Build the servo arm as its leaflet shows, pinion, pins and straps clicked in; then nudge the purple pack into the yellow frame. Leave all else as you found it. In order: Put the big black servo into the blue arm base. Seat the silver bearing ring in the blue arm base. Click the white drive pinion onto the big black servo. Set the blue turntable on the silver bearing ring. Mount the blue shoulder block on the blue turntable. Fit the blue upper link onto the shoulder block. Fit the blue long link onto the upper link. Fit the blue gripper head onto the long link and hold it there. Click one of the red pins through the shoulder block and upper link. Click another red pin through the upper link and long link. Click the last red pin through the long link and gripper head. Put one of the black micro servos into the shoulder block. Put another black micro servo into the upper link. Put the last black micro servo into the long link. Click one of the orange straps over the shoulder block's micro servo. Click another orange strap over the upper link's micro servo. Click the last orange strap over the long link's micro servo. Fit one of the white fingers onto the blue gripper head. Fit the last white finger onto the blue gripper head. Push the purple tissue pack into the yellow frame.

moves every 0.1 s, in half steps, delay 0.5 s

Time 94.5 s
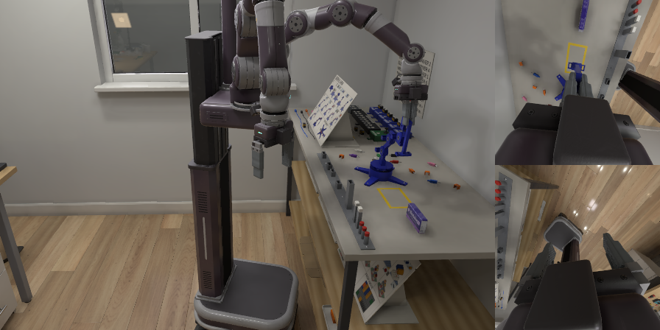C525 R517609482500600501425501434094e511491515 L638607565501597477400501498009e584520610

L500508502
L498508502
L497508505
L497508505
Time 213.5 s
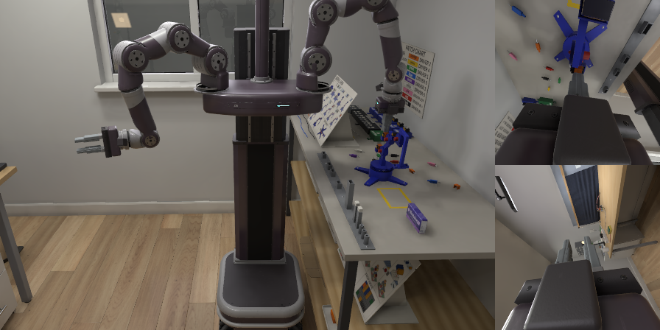C525 R360616546406501467503600494026e410548560 L635627608503599515400503497000e605507602

L504500500
L504500502
hold
hold
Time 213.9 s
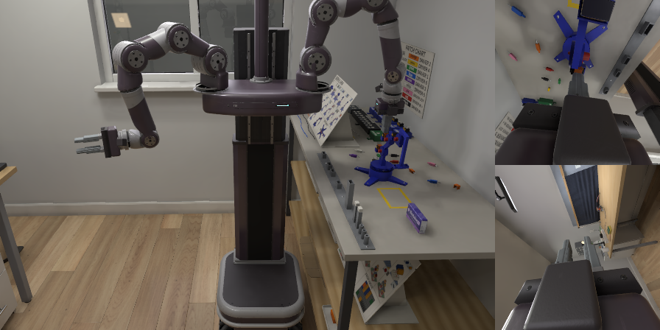C525 R360616546406501467503600494026e410548560 L635628608503599514400504498000e605508602

hold
hold
L500502500500500500500
hold
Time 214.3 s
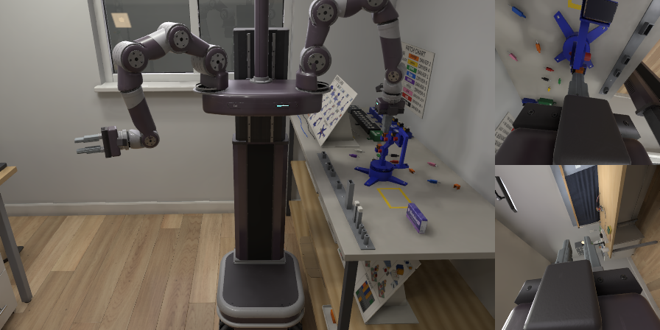C525 R361616546406500467503600494026e411548560 L635628608503599514400503497000e605508602

L502490500500500500534
L504468498500498500500
L526462493500494498500
L563478491500492496500
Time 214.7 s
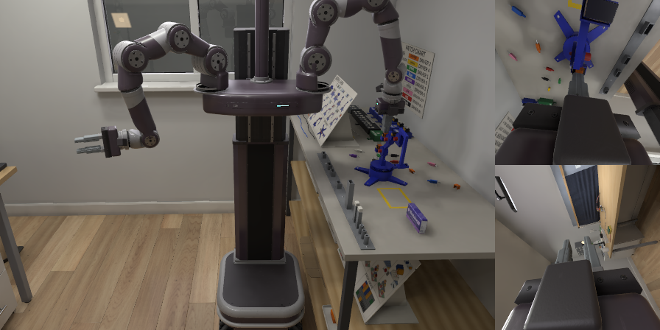C525 R360616546406501467503600494026e410548560 L635628608503599515400503497000e605508602

L589496486500490496500
L599502481498490496500
L599504477498490494500
L595504475498490494500
